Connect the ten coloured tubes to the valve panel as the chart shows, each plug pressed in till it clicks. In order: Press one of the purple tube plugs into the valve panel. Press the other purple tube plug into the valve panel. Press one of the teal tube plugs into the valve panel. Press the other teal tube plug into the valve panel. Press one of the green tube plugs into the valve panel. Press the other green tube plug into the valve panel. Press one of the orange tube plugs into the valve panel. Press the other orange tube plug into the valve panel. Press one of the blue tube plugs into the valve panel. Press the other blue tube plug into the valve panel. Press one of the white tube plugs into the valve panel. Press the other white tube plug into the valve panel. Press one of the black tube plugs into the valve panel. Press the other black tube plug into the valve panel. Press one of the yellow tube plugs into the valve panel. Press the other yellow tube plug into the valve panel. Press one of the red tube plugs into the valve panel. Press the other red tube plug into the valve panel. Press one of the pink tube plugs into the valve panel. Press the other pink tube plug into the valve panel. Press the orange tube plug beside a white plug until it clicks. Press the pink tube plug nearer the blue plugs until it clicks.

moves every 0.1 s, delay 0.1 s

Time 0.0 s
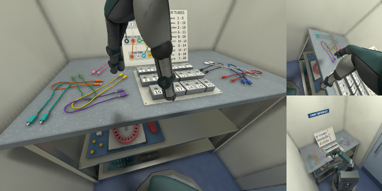C541 R495519280500600500426500567096t515488623i521606624m504606625e562536226 E521541

hold
B500500504
B500500514
B500500528
B500500542
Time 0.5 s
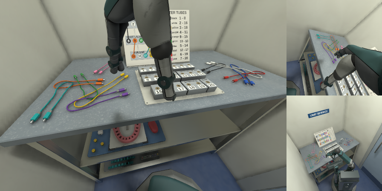C541 R495519280500600500426500567096t515488623i521606624m504606625e562536226 E521541

B500500555
B500500565
R499500499 B500500572
B500500576
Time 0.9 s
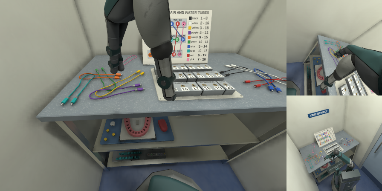C541 R495519280500600500426500567096t515488623i521606624m504606625e562536225 E521541

B500500578
B500500577
B500500573
B500500566
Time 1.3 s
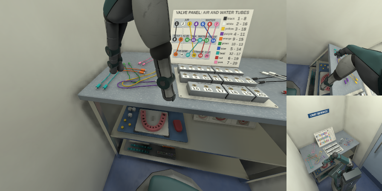C541 R495519280500600500426500567096t515488623i521606624m504606625e562536225 E521541

B500500557
B500500546
R501500500 B500500533
B500500519
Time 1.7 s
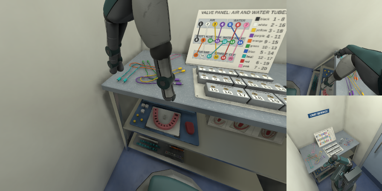C541 R495519280500600500426500567096t515488623i521606624m504606625e562536226 E521541

B497500507
R500500501 B485500500
B469500499
B455500499
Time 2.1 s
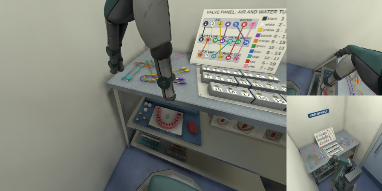C541 R495519280500600499426500567096t515488623i521606624m504606625e562536227 E521541

B448500500
B448500500
B454500500
B467500500
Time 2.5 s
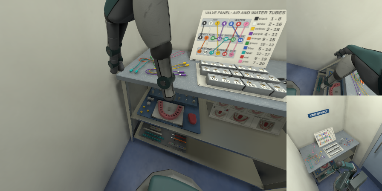C541 R495519280500600500426500567096t515488623i521606624m504606625e563536228 E521541

B484500500
hold
hold
hold
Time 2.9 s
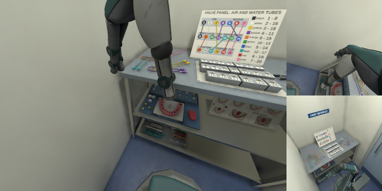C541 R495519280500600500426500567096t515488623i521606624m504606625e562536226 E521541

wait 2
R500499500
R500497500
R500494500e500494500
R500491500e501489499
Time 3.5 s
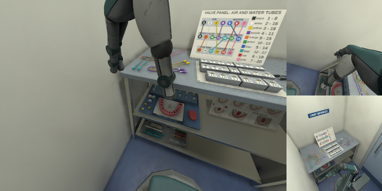C541 R495519280500600500426500567096t515488623i521606624m504606625e561536226 E521541

R500487500e502485498
R500484500e501484499
R500481500e500481500
R500478500e499479501
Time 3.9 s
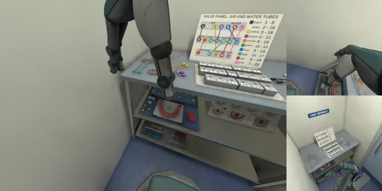C541 R495519280500600500426500567096t515488623i521606624m504606625e562536226 E521541

R500475500e498478502
R500474500e497477503
R500475500e498478502
R500477500e499478501
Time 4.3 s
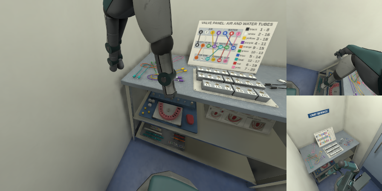C541 R495518280500600500426500567096t515488623i521606624m504606625e561536227 E521541

R501478500e500478500
R500479500e501478499
R500479500e501478499
R500478500e500478500
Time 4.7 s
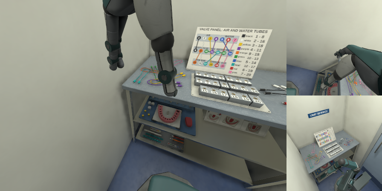C541 R495518280500600500426500567096t515488623i521606624m504606625e561536227 E521541

R500477500e499478501
R500479500e500479500
R500480500e501479499
R501478500e500478500
